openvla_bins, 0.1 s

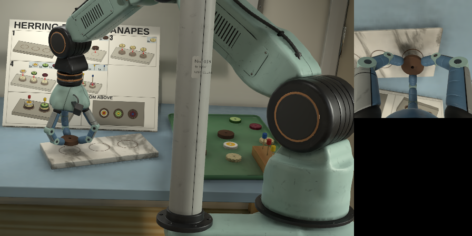R -262 58 1437, -7 94 34, -99 -11 11, 39, tips 0 -29 132, 23 13 132, -23 13 132. Base. Camera 604, 7 -94 -34

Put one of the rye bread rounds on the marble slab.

128 130 128 128 128 128 43 128 128 128 128 128 128 128 128 128 128 128 128
